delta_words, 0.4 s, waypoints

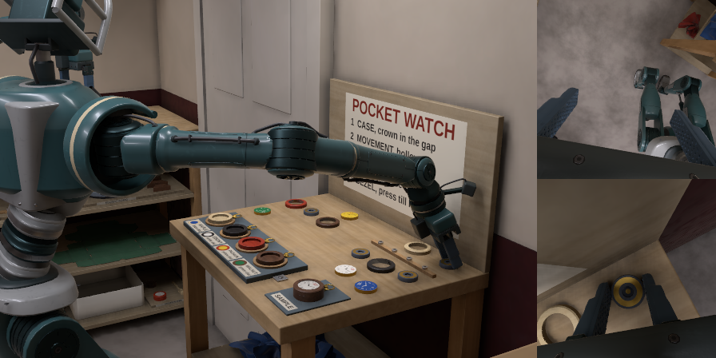R 369 544 1240, 41 91 8, 20 0 -98, 38. L -498 275 1682, 0 100 0, 70 0 -72, 110. Base. Camera 564, 0 29 96, 100 1 0

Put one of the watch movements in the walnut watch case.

R left 8 up 19 cw 1 close 11 L right 0
